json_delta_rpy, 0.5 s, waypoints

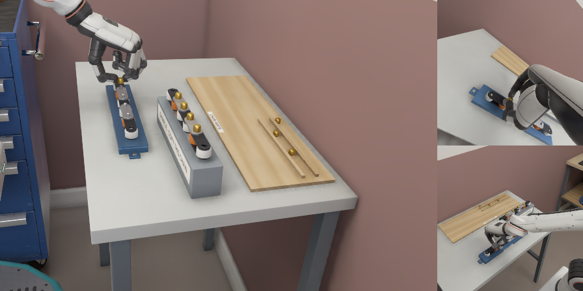R 482 173 913, 6 -1 -100, 100 0 6, 1, tips 24 50 154, 26 80 156, 9 64 89, -14 61 79, -31 59 72. Base. Camera 373 -928 1392, 28 81 -51, 96 -28 8

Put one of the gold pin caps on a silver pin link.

{"arm": {"position": {"x": 0.0, "y": 0.6, "z": -4.5}, "rotation": {"roll": -0.1, "pitch": 0.9, "yaw": 0.0}, "grip": 0.00, "thumb": {"thumb_x": 1.2, "thumb_y": 9.7, "thumb_z": -4.1}, "index": {"index_x": 1.1, "index_y": -8.0, "index_z": -4.1}, "middle": {"middle_x": 0.0, "middle_y": 0.0, "middle_z": 0.5}, "ring": {"ring_x": -0.2, "ring_y": 0.4, "ring_z": -0.6}, "little": {"little_x": 0.7, "little_y": -0.3, "little_z": 0.0}}, "base": {"forward": 0.1, "left": 0.1, "turn_left": 0.0}}
